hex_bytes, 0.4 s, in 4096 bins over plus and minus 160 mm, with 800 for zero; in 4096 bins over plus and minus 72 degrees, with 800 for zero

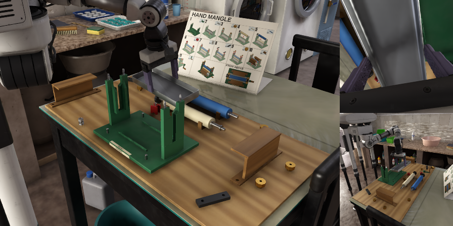R -23 431 969, 11 99 11, -78 16 -61, 89. Base. Camera 609, 0 49 87, 100 0 0

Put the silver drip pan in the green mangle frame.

8BF8C7BAC8127FD7C0473800800800
